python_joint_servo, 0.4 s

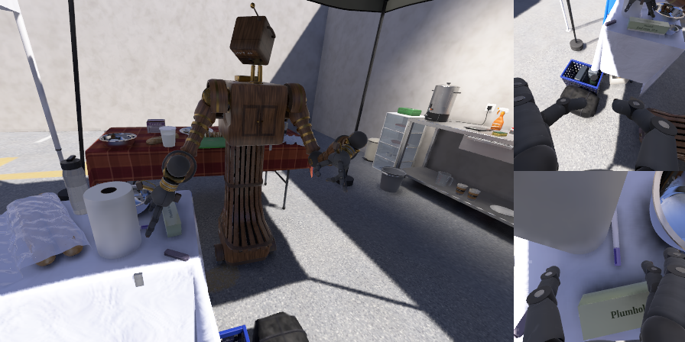R joints 26 27 87 -5 -112 164, 553 -532 65, -4 -48 -88, -100 -2 5, 126, tips 0 -72 146, 23 94 136, 0 72 147, -23 98 133. L joints 29 13 100 65 -102 42, 600 133 194, 21 -76 -61, -97 -26 0, 34, tips 0 27 129, 23 -101 130, 0 -25 131, -23 -101 130. Torso joints 660. Camera 1336 -409 581, -87 30 -39, 30 95 6
right.servo_j([0.453, 0.472, 1.527, -0.080, -1.958, 2.870])
right.gripper.move(0.126)
right.move_thumb(0.000, -0.072, 0.146)
right.move_index(0.023, 0.094, 0.136)
right.move_middle(0.000, 0.072, 0.147)
right.move_ring(-0.023, 0.098, 0.133)
left.servo_j([0.514, 0.227, 1.753, 1.130, -1.775, 0.725])
left.gripper.move(0.034)
left.move_thumb(0.000, 0.027, 0.129)
left.move_index(0.023, -0.101, 0.130)
left.move_middle(0.000, -0.025, 0.131)
left.move_ring(-0.023, -0.101, 0.130)
torso.move(0.660)

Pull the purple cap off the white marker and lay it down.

right.servo_j([0.447, 0.479, 1.533, -0.065, -1.954, 2.878])
right.gripper.move(0.110)
right.move_thumb(0.000, -0.064, 0.145)
right.move_index(0.023, 0.103, 0.129)
right.move_middle(0.000, 0.062, 0.147)
right.move_ring(-0.023, 0.102, 0.129)
left.move_thumb(0.000, 0.026, 0.129)
left.move_index(0.023, -0.103, 0.129)
left.move_ring(-0.023, -0.103, 0.129)
